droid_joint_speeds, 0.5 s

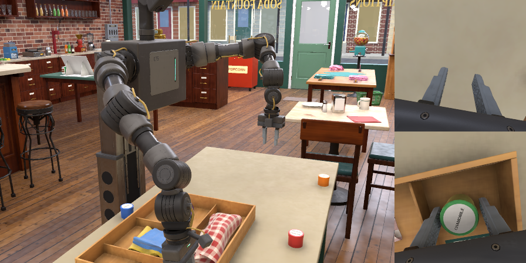R joints 75 47 -122 44 -41 21 -85, 572 -606 22, 17 1 -99, 9 -100 0, 58. L joints 101 33 -126 104 -59 2 69, 505 270 152, 0 0 -100, 100 0 0, 40. Torso joints 823. Base. Camera 1000 -1351 657, -45 85 -26, 88 47 0

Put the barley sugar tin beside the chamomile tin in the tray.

[0.17, 0.13, 0.01, 0.24, -0.12, -0.11, 0.00, 0.47, 0.00, 0.00, 0.00, 0.00, 0.00, 0.00, 0.00, 0.64, 0.000, 0.000, 0.000, 0.000]
